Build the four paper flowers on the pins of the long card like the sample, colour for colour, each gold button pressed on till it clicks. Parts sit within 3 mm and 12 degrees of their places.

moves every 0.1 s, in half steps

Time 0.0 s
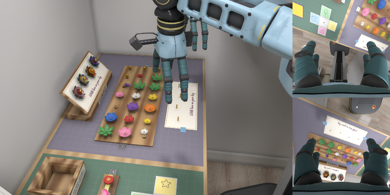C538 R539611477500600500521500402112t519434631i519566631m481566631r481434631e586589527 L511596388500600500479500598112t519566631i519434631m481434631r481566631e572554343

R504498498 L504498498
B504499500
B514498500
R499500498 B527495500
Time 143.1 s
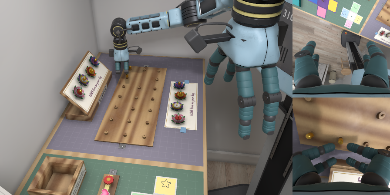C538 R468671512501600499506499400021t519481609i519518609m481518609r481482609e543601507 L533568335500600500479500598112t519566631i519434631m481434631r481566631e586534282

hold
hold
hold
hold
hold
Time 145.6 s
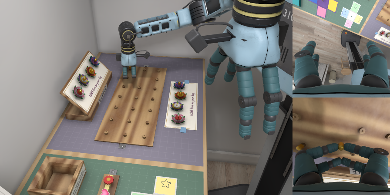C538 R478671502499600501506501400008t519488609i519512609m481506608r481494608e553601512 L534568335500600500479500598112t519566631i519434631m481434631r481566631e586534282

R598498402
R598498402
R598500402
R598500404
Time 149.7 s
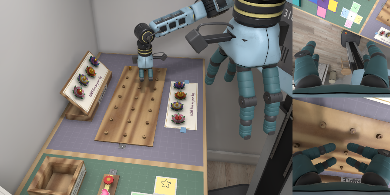C538 R493670499501600499506499400020t519482609i519519609m481519609r481482609e564596518 L534568335500600500479500598112t519566631i519434631m481434631r481566631e586534282

R423498611
R423498611
R423500611
R426502607
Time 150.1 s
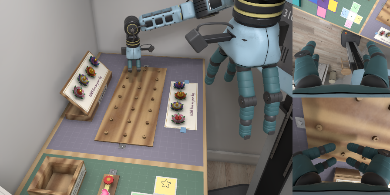C538 R480670517500600499505499400020t519482609i519519609m481519609r481482609e554596515 L534568335500600500479500598112t519566631i519434631m481434631r481566631e586534282

R438504589
R452504566503498501500
R473504538
hold
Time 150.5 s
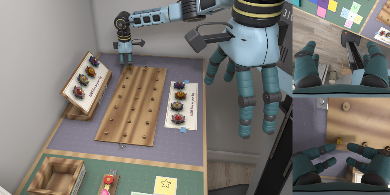C538 R471671530500600498506498400020t519482609i519519609m481519609r481482609e542597509 L533568335500600500479500598112t519566631i519434631m481434631r481566631e586534282

R498500505
hold
hold
hold
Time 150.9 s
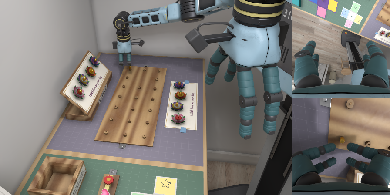C538 R470671531500600500506500400020t519482609i519519609m481519609r481482609e541597509 L534568335500600500479500598112t519566631i519434631m481434631r481566631e586534282

R503514497
R503526497502502499500
R505532496
R503528497
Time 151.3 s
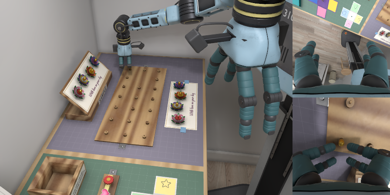C538 R470675530500600500506500400020t519482609i519519609m481519609r481482609e540598507 L534568335500600500479500598112t519566631i519434631m481434631r481566631e586534282

R502518499
R502512499t500505500i500495500m500495500r500505500
R504508498
Rt500505500i500495500m500495500r500505500
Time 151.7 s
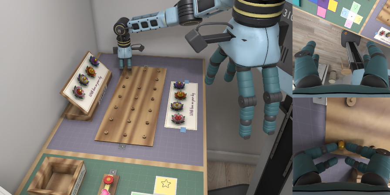C538 R470678530500600500505500400012t519486609i519515609m481515609r481485609e539598506 L534568335500600500479500598112t519566631i519434631m481434631r481566631e586534282

R502502499t500505500i500495500m500495500r500505500
R502500499t500505500i500495500m500495500r500505500
R502494499t500499500i500500499m500495500r500505500
R502486499t500499499m500495500r500505500
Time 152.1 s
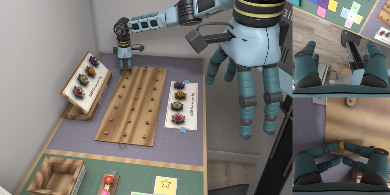C538 R470678530500600500505500400009t519488610i519513610m481510609r481490609e539598506 L534568335500600500479500598112t519566631i519434631m481434631r481566631e586534282

R502474499i500500499m500495500r500505500
R505464496t500501499i500499499m500499499r500501499
R514466481t500503499i500496498m500499498r500501498
R523472462t500503498i500495497m500498497r500502497e543504525
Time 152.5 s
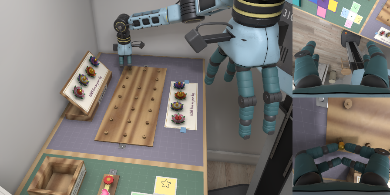C538 R471673529500600501505501400009t519488609i519513609m481507608r481493608e541597509 L534568335500600500479500598112t519566631i519434631m481434631r481566631e586534282

R542482430
R556488402
R568492384m500498499r500502499
R571496376
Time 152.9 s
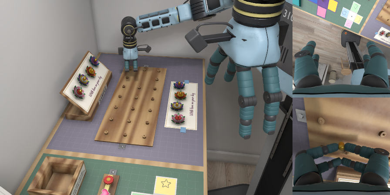C538 R478671517500600502505502400008t519488608i519513609m481507607r481493608e552598514 L534568335500600500479500598112t519566631i519434631m481434631r481566631e586534283

R572498374e556502515
R572498374
R572498374
R572500374
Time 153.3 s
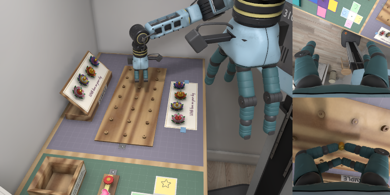C538 R491671494500600502506502400008t519488608i519513609m481507608r481494608e561598516 L534568335500600500479500598112t519566631i519434631m481434631r481566631e586534283

R572500374
R572500374
R573498376
R571498375
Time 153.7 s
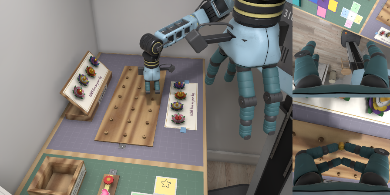C538 R502671474500600501506501400008t519488608i519513609m481507608r481494608e565601515 L534568335500600500479500598112t519566631i519434631m481434631r481566631e586534283

R571498375
R571500375
R570500377
R569504380
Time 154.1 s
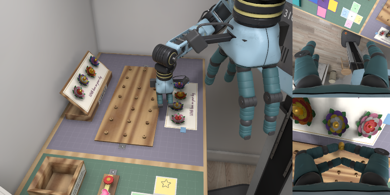C538 R514671453500600501505501400008t519488608i519513609m481507608r481494608e566609509 L534568335500600500479500598112t519566631i519434631m481434631r481566631e586534283

R557508398
R544512420498500501500
R528510453
R515506479
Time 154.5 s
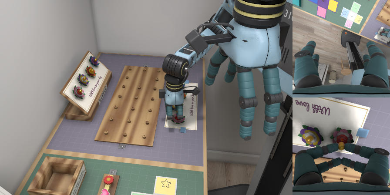C538 R520673441500600501505501400008t519488608i519513609m481507608r481494608e567615501 L534568334500600500479500598112t519566631i519434631m481434631r481566631e586534283

hold
hold
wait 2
R501506502498500501500
R502512504
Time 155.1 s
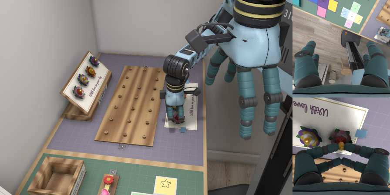C538 R521673440500600500506500400008t519488608i519513609m481507608r481494608e567616501 L534568335500600500479500598112t519566631i519434631m481434631r481566631e586534282

R502516504
R502514504
R503512501
R503510501t500502500
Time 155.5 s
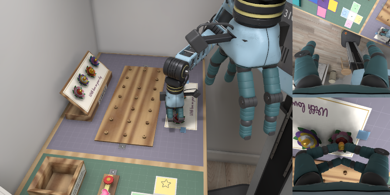C538 R521676441500600500506500400008t519488608i519513609m481507608r481494608e568616501 L534568335500600500479500598112t519566631i519434631m481434631r481566631e586534282

R502506499t500501500i500499500m500499500r500501500
Rt500499500i500501500m500501500r500499500
R502496499t500497499i500503500m500503500r500497500
R503494501t500495500i500505500m500506500r500494500
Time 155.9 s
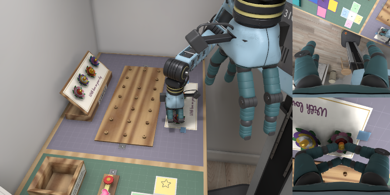C538 R521677441500600500506500400011t519487609i519514609m481508608r481492608e568616501 L534568335500600500479500598112t519566631i519434631m481434631r481566631e586534282

R501490502t500493500i500507500m500509501r500491501
R501488502t500497501i500503500m500508501r500492501
R500480500t500499500r500494501
R502470499i500499500m500503500
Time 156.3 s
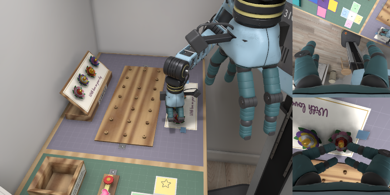C538 R521675441500600500506500400021t519482609i519519609m481516609r481484609e568616501 L534568335500600500479500598112t519566631i519434631m481434631r481566631e586534282

R503450501
R503438501m500501500
R501448502499498498500
hold
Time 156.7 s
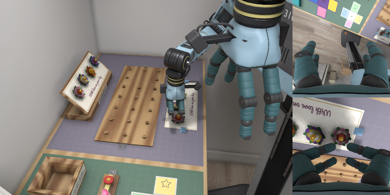C538 R521666441500600500506500400020t519482609i519518609m481518609r481482609e566615502 L534568335500600500479500598112t519566631i519434631m481434631r481566631e586534282

hold
R503496501500500500500
hold
hold
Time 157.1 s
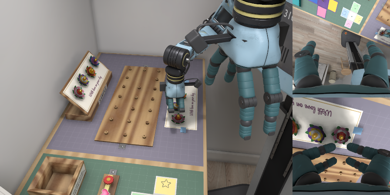C538 R521665441500600499506499400020t519482609i519518609m481518609r481482609e566614503 L534568335500600500479500598112t519566631i519434631m481434631r481566631e586534282

hold
Rt500502503i500499503m500500503r500500503
Rt500513511i500497514m500499514r500502513
Rt500527515i500494525m500499525r500501525
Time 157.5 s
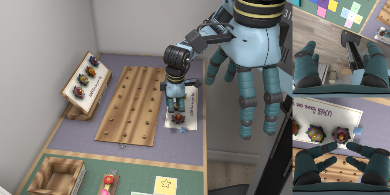C538 R521665441500600500506500400012t519489617i519517617m481518617r481483617e566614503 L534568335500600500479500598112t519566631i519434631m481434631r481566631e586534282

Rt500539510i500493526m500497527r500503526
Rt500543497m500493518r500506518
Rm500492507r500507508
Ri500490500
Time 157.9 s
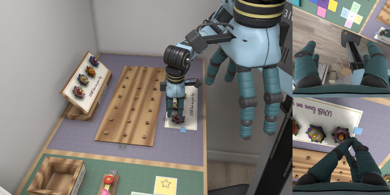C538 R521665441500600500506500400000t519518630i519528641m481514640r481486640e566614503 L534568335500600500479500598112t519566631i519434631m481434631r481566631e586534282

Rt499514489i500491500r500504500
Rt495504495i500480494m500498496r500506495
Rt491491501i500482483m500500484r500505484
Rt486484502i500481470m500502471r500498474
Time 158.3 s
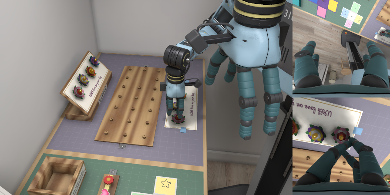C538 R521665441500600500506500400000t515517629i519526639m481509636r481493636e566614503 L534568335500600500479500598112t519566631i519434631m481434631r481566631e586534282

Rt488484502i500488468m500503473r500494470
Rt492491499i500495479m500503481
Rt496493500i500500488m500503492r500496488
Rt498497500i500501495m500504497
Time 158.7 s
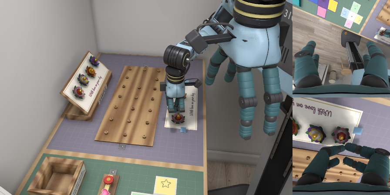C538 R521665441500600500506500400000t503502630i519514610m481512609r481488607e566614503 L534568335500600500479500598112t519566631i519434631m481434631r481566631e586534282

Rt499499501i500500497m500502497r500499498
R502500499505500496500i500499498m500500496
R503502497513500490500m500499497e467508484
R505504496523500484500t499500500i500499499e443508474
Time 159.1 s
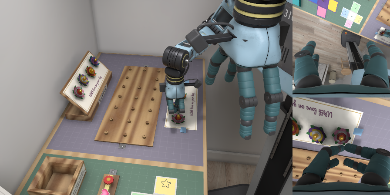C538 R521665441503600503506503400000t502501631i519514607m481513606r481488606e565615501 L534568335500600500479500598112t519566631i519434631m481434631r481566631e586534282

R507504495532500478500t499500501i500499499e422506466
R508504494537500474500e414504456
R510504493538500473500t499499501e411498453
R510506493540500472500e398482454
